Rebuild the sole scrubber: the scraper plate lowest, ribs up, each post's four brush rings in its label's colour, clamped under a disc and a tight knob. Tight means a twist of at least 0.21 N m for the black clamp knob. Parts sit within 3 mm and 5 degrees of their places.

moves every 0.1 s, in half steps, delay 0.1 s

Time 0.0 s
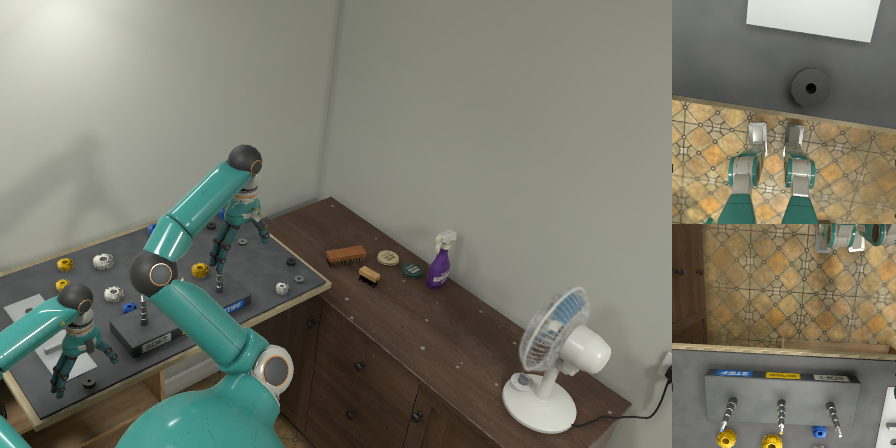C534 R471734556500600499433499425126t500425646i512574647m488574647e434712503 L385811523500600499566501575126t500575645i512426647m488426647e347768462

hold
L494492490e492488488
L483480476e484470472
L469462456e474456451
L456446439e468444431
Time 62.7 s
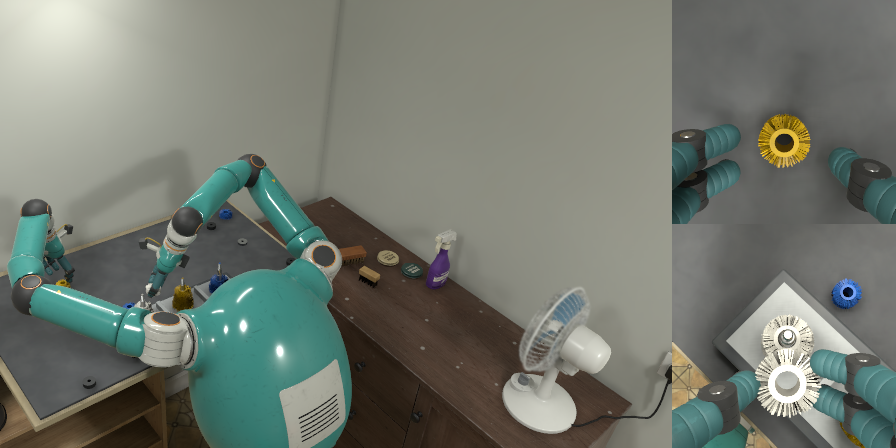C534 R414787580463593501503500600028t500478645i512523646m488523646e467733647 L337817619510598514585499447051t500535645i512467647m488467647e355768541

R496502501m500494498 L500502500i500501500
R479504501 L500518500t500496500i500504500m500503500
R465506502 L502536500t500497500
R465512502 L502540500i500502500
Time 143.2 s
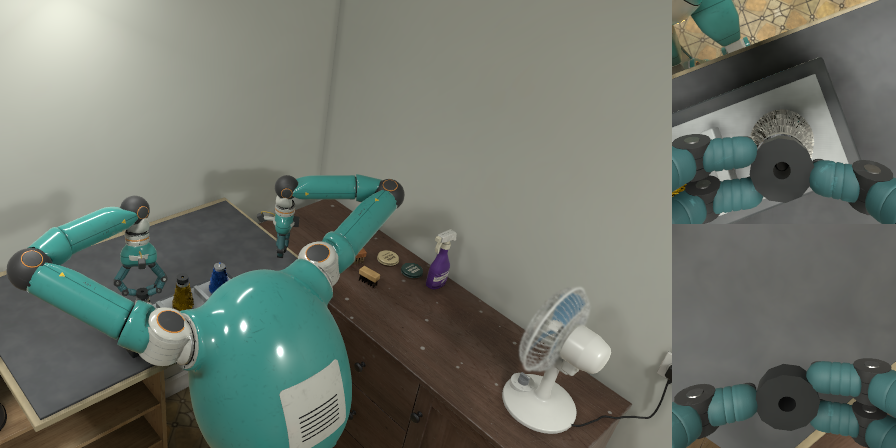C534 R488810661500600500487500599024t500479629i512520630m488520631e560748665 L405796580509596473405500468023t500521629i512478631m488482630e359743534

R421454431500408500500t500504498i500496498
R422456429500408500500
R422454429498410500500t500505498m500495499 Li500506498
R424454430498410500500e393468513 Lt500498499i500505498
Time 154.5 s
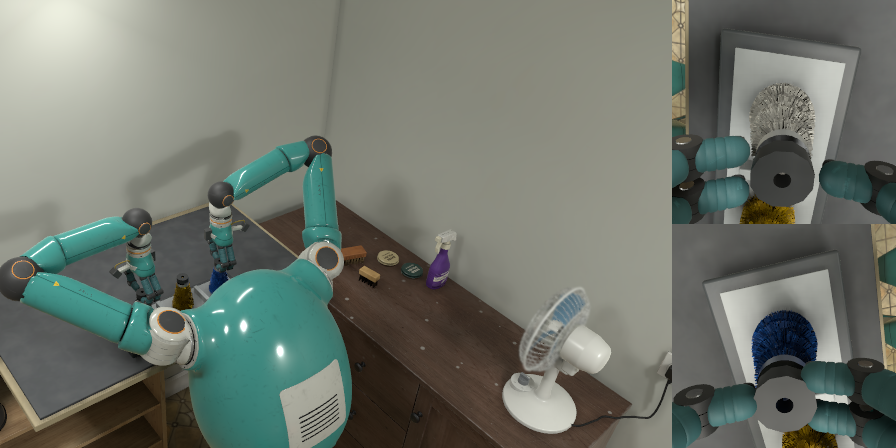C534 R451797621500600500534500406022t500479629i512517630m488519631e511720661 L405797580500600500413500550035t500527629i512475631m488475630e359739521

R500500502500616500500t500507497 L498498500500384500500t500499500i500501500m500501500
R500500502502616500500t500503499i500496499m500497499 L500500500500384500500t500495500i500505500m500509500e506484491
R500500502500614500500t500499500i500499500m500499500 L500502500500384498500m500510500
R500500502500584500500t500498500i500501500m500501500e503478478 L500500502500414498500t500496500i500505500m500505500
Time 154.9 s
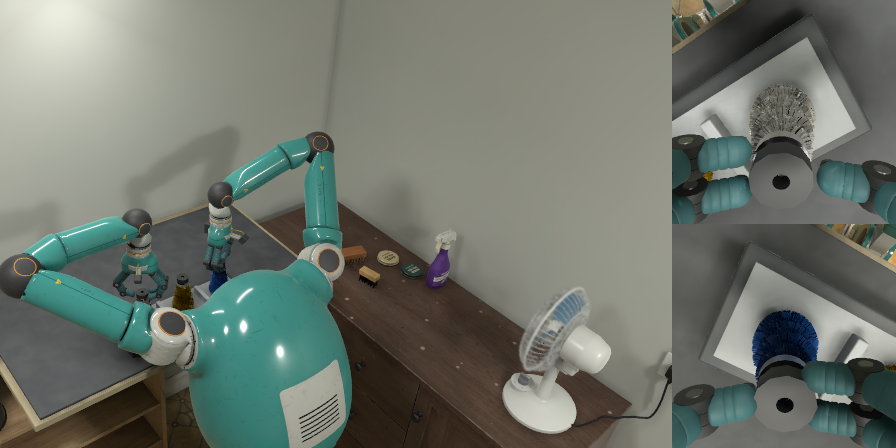C534 R451797621500600500459500409023t500478630i512517631m488519631e511716658 L405797580500600500403500475029t500524629i512477631m488478631e360737521

R500500502500538500500t500497500i500503500m500503500 L500500502500462500500t500497501i500505500m500499500
Rt500496500i500504500m500504500 L500500500t500503500i500505499m500499499
Rt500495500i500508500m500506500 Lt500500499i500502499m500504499
Rt500498500i500508500 L500500500500500500500t500497497i500503498m500506498
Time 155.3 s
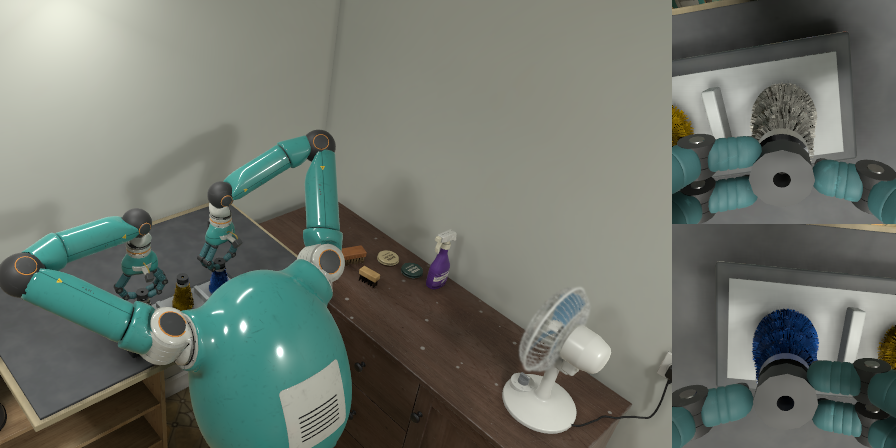C534 R451797621500600500436500423030t500475630i512521631m488522631e512713655 L405797580500600500414500449026t500524630i512481631m488480631e361736520

Ri500504500m500502500 Lt500497499m500504499
R500500500500490500500 L498500500500512500500t500497499m500503499
R500500500500446500500m500500499 L498500500500554500500t500497499m500504499e500502502
R500502500500404500500 L500500500500596500500t500496498i500504498m500504498
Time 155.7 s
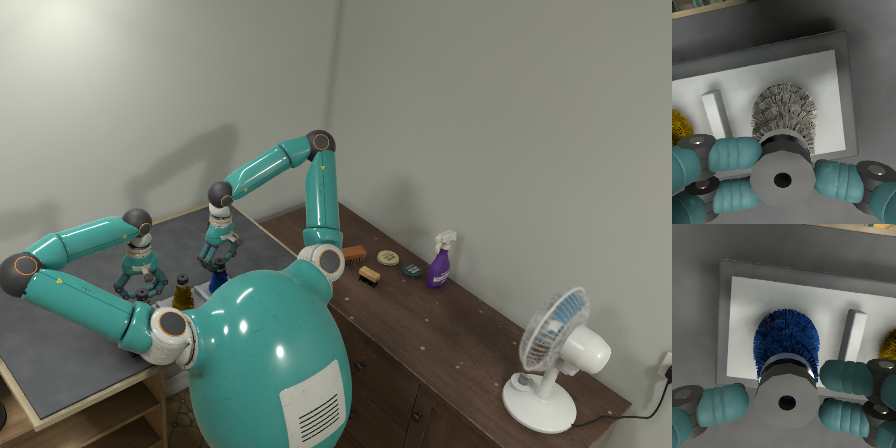C534 R451796621500600500451500413035t500473630i512526631m488526631e512714656 L405797580500600500406500465024t500522629i512480631m488482630e361736520

R498502500500386500500 L500500500500614500500i500505498m500505498
R498502500500384498500 L498500500500618500500t500495498i500506498
R500498498500384498500e494526519 L498500498502616502500i500506497m500505498e495512503
R500500500500382500500 L498500498502616502500t500493498i500508497m500508498
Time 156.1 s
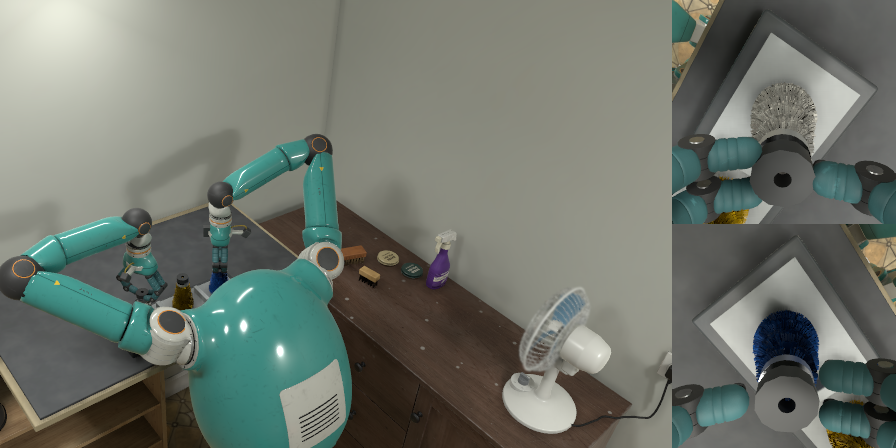C534 R451797621500600500524500403035t500473630i512526631m488526630e511719661 L405797580501600500408501540023t500522628i512481630m488483630e359739521

R498500500500382500500e494524517 L498500500500618500500
R498500500500384500500 L498500500500618500500
R498500498500384500500 L498500500500616500500m500507497
R500500498500384498500e493524515 L496500499500616502500e492514506
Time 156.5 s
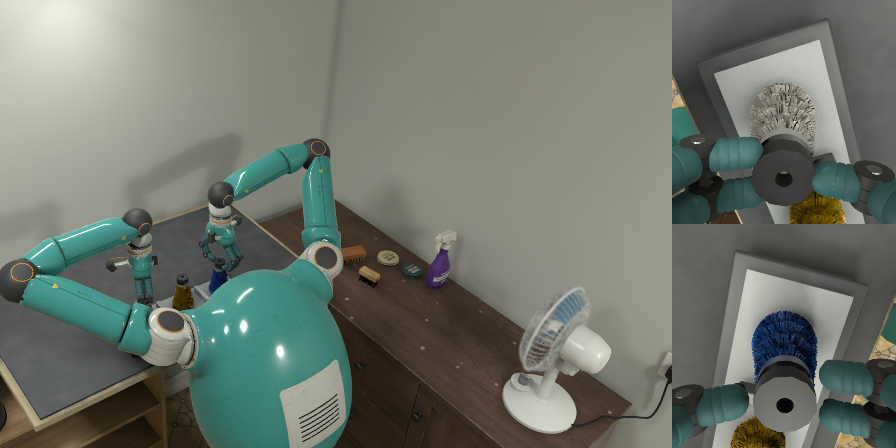C534 R450797621500600500595500468035t500473630i512526631m488526630e509726666 L405797580501600500484500599022t500522629i512482630m488484631e357743523

R500500500500384498500 L496500501502616500500
R498500500500384500500 L498500502502616500500
R498502500500382500500e493524513 L498500502502618500500e494516507
R500502500500382500500 L498500502500618500500
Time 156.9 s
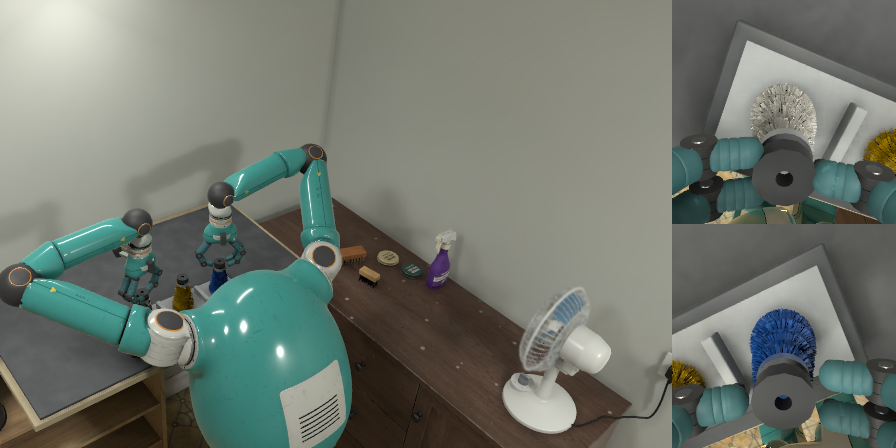C534 R450797621500600500590500544035t500473630i512526631m488526630e508731668 L405797580500600500558500582022t500522629i512482631m488484631e356746524

R500500500500384500500 L498500502502616500500
R500500500500384498500e491524512 L498500502502616500500e494518507
R498500500500384498500 L500500502502618502500
R500500500500384500500e490524508 L500500502500618502500
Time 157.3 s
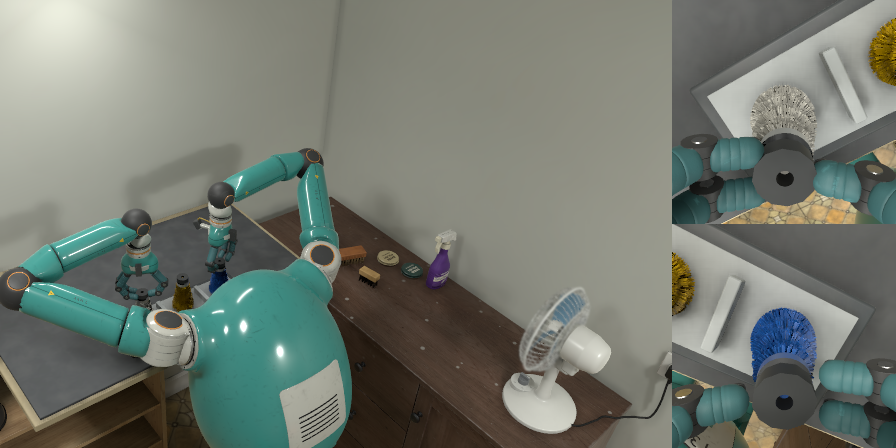C534 R451796621500600500512500599035t500473630i512526631m488526630e505738671 L405797580500600500600500495022t500522629i512482631m488484631e355751526

R500502502498384500500 L500500502500616500500
R500500502500382500500e492524508 L500500502500616500500e496520509
R500500500500382500500 L500500502502618500500
R502500500500384498500 L502500500502618500500
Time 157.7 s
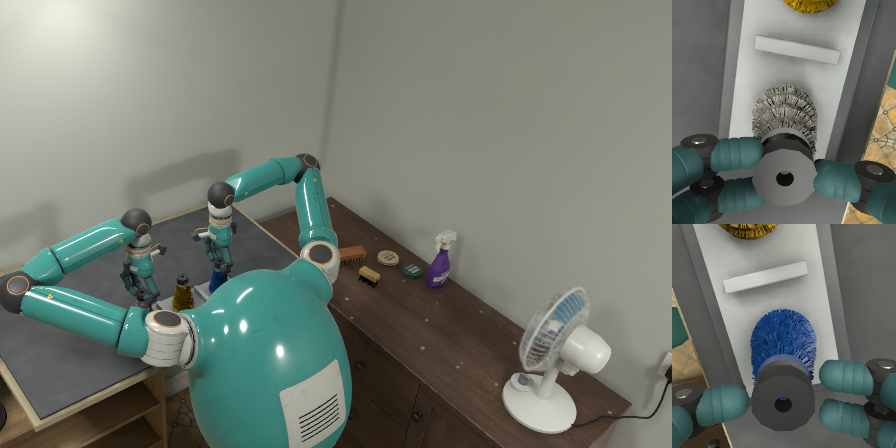C534 R450796621500600500430500571035t500473630i512526631m488526630e503743673 L405797580500600500559500419022t500522629i512482631m488484630e354757529

R500502500500384498500e488526508 L502500500500616500500
R500500500500384500500t500505500i500494500m500495500 L500500500500616500500t500495498i500505498m500505498e499522514
R500500500500384500500t500510500m500490500 L500500500502618502500t500499499i500501499m500501499
R500500500500394500500m500495500 L500500498502606502500t500501500i500499500m500499500
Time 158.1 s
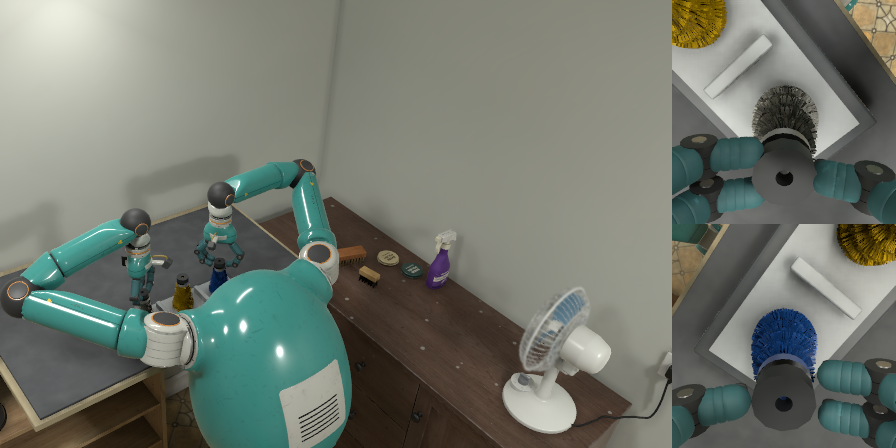C534 R451796621500600500400500491028t500477630i512522631m488522631e501749675 L405797580500600500475500403022t500522629i512481631m488484631e353763532

R500502500500436500500t500497500i500494500m500495500 L500500498500562500500t500502500i500498500m500498500
Rt500497499i500499499m500499499 L500502500500520500500t500504500i500497500m500497500
Rt500500498i500498498m500496498 Lt500505500i500496500m500495500
R500500500t500506497i500497498m500495498 Li500495499m500492499
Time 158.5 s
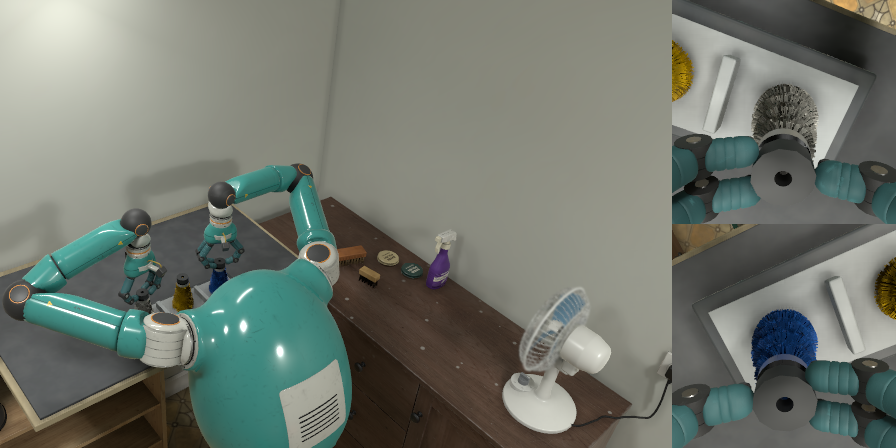C534 R451797621500600500407500464026t500476630i512519631m488519631e500752675 L405797580500600500449500414028t500525629i512479631m488481631e353765533

Rt500508497i500495498m500495498 Lt500501500
Rt500505498i500496499m500496499 Lm500496499
Rt500506497i500495498m500494498 Li500499500m500499500
hold
R502498500t500507497i500495498m500493498
Ri500494498
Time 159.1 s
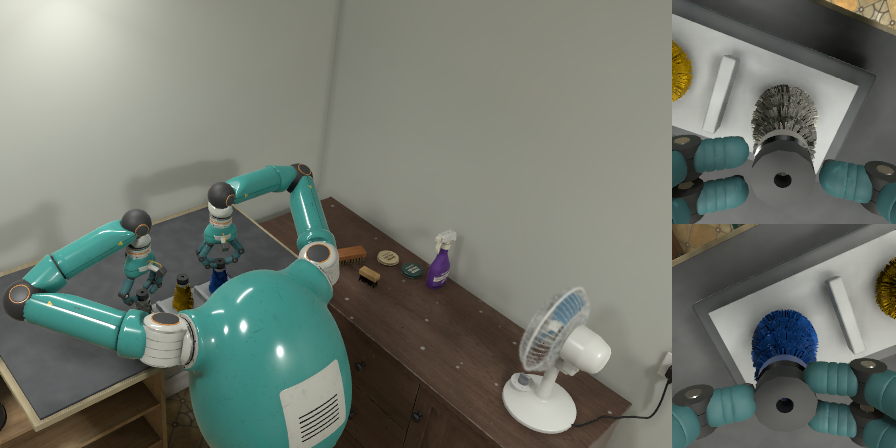C534 R451797621500600500407500464023t500478629i512518630m488519630e500752675 L405797580500600500449500414035t500527629i512474630m488474630e353765533

hold
Rt500507497
R500500500500530500500m500492497e507486497 L502498500500470500500e502468484
R500500500500578500500 L500498500498422500500e503452476
R502500500500608500500 L500500498498392500500
R502500502500616500500e513472495 L500502500500384498500e504472482
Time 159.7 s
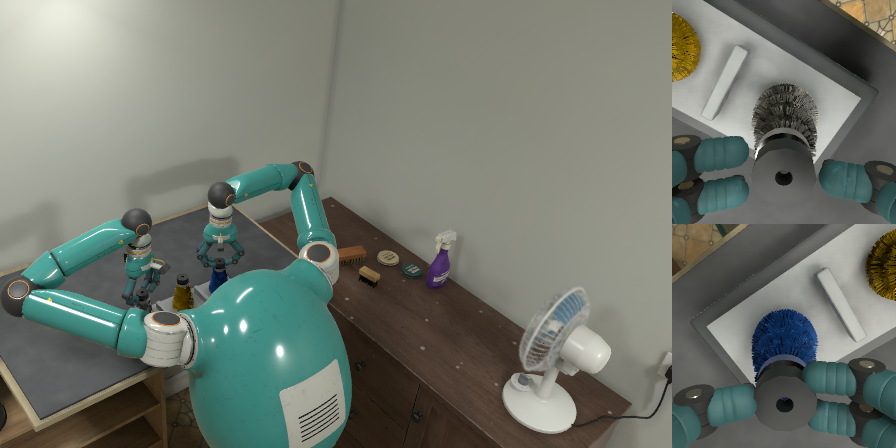C534 R451797621500600500400500502022t500479629i512517630m488519631e501748674 L405797580500600499486499401035t500527629i512474630m488474630e354758530

R502500502500616500500 L500500500500384498500
R502500500500616500500e512470492 L502498500500384500500
R502500500500616500500 L502500500500384500500
R502500502500616502500 L500500500500384500500
